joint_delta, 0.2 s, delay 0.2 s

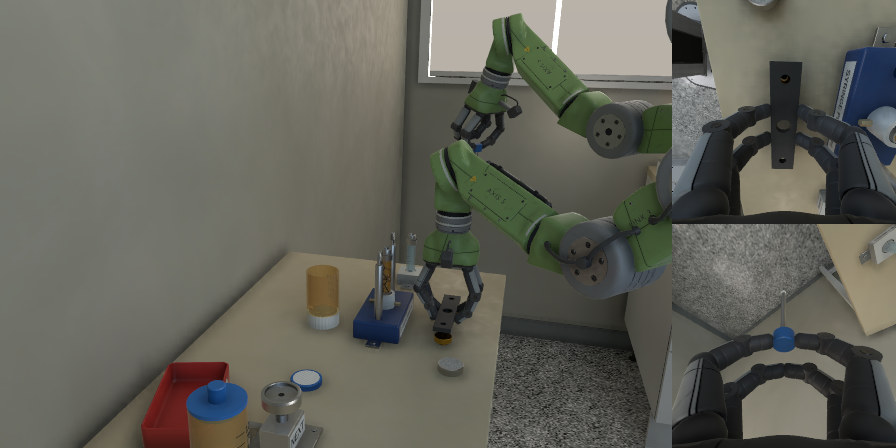R joints 25 -7 76 58 130 135 40, 537 -414 250, 31 -15 -94, 43 90 0, 17, tips 18 -16 131, 18 17 131, -18 5 130, -18 -6 130. L joints -32 -3 36 73 49 -135 -86, 436 -17 37, 0 1 -100, 98 21 0, 24, tips 19 20 146, 18 -20 146, -18 -21 145, -18 20 145. Torso joints 825. Base. Camera 119 940 519, 47 -83 -31, -87 -49 0

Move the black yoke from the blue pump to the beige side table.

R500501499499500500500485t500514491i501477484m500479485r500520485 L501505478499477536476487t500501500i500499500m500499500r500501500 B500500500
